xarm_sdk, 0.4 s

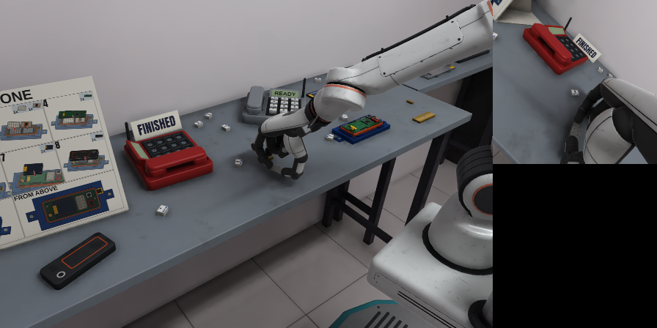R 476 160 17, 1 0 -100, 100 5 1, 14, tips 24 40 155, 25 91 157, 9 61 92, -14 58 82, -31 58 74. Base. Camera -55 822 616, 57 -59 -56, -71 -71 2
arm.set_servo_cartesian([475.6, 160.3, 17.3, 179.6, 0.0, 93.0])
arm.set_gripper_position(88)
arm.move_thumb(24.5, 40.4, 154.7)
arm.move_index(25.0, 90.7, 156.6)
arm.move_middle(9.3, 61.1, 91.9)
arm.move_ring(-14.3, 58.1, 82.0)
arm.move_little(-30.7, 58.5, 74.4)
base.move(0.0, 0.0, 0.0)

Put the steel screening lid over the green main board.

arm.set_servo_cartesian([501.8, 75.1, 29.9, 179.4, 0.2, 90.3])
arm.set_gripper_position(0)
arm.move_thumb(25.3, 47.2, 152.4)
arm.move_index(25.9, 84.7, 154.2)
arm.move_middle(9.3, 63.8, 89.0)
arm.move_ring(-14.4, 60.5, 80.0)
arm.move_little(-30.4, 59.0, 72.7)
base.move(0.0, 0.1, 0.0)
